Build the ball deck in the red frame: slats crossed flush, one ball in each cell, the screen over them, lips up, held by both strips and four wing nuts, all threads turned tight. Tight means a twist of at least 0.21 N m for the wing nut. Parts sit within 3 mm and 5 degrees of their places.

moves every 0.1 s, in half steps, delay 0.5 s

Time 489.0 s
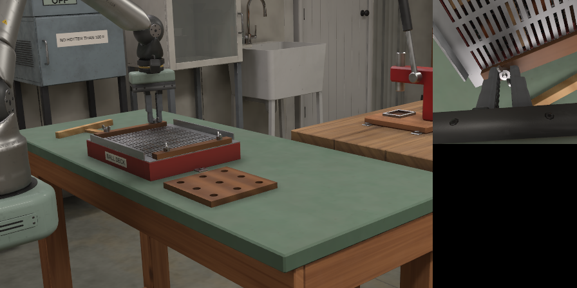C514 R457578633500600500404500473013e396473585

hold
hold
R500502498498504500523
hold
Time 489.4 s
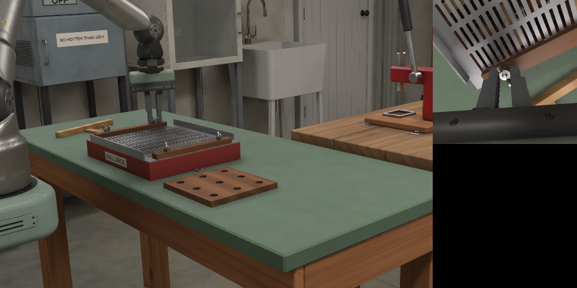C514 R457578633500600500402500478013e395473585

hold
hold
hold
hold
R500478500
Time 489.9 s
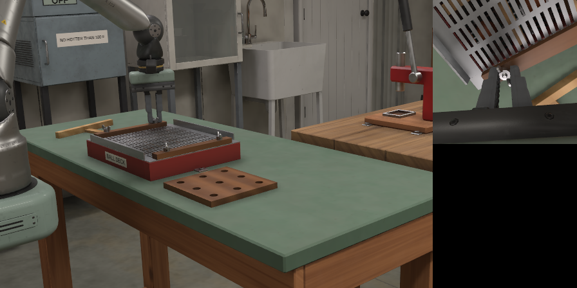C514 R457578633500600500402500480036e395473585

R500452500
R500426500
R500410500
R498402500
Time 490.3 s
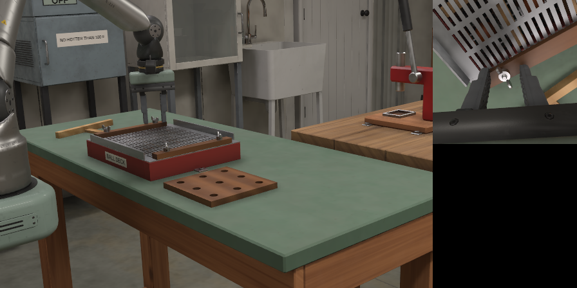C514 R457578633500600500402500481036e395473585

R500406500
R500426500
R500448500
R500474500
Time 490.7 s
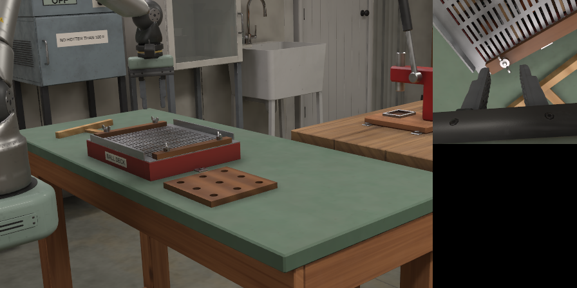C514 R457560633500600500402500481036e394468579

hold
hold
hold
hold
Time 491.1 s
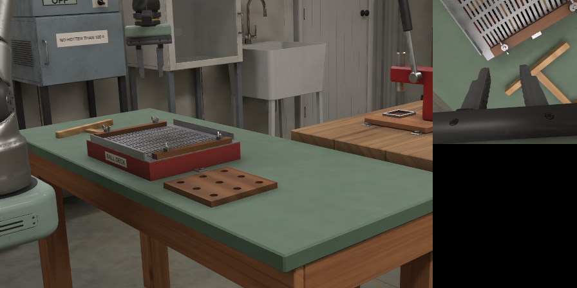C514 R456546633500600500402500481036e393464573

hold
hold
hold
hold
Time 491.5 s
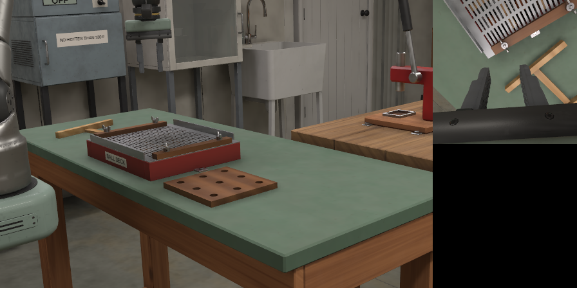C514 R457546633500600500402500481036e393464573

hold
hold
hold
hold
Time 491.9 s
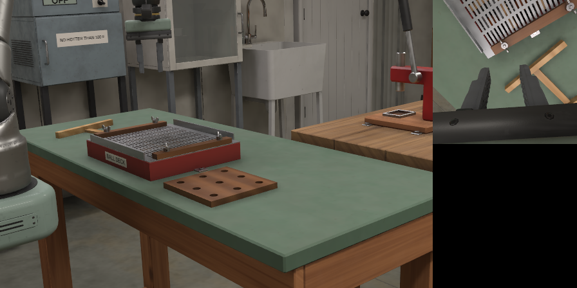C514 R457546633500600500402500481036e393464573

done
